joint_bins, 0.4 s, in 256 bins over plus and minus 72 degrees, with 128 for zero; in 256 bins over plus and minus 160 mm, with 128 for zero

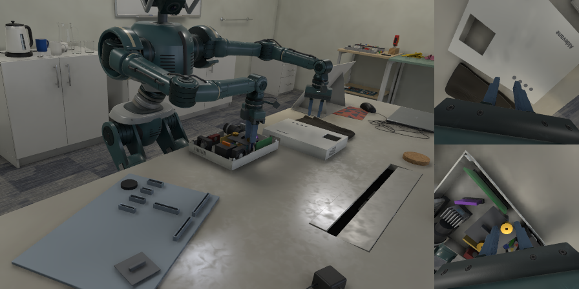R joints 77 -2 -86 78 -104 91 19, 427 92 84, 1 0 -100, 87 -49 1, 33. L joints 86 66 -90 73 89 -86 -60, 495 485 117, 0 0 -100, -92 -38 0, 30. Torso joints 333. Base. Camera 1099 -959 578, -57 72 -40, 76 64 7

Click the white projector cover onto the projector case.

132 141 131 129 131 129 115 68 128 128 128 128 128 128 128 69 128 128 128 128
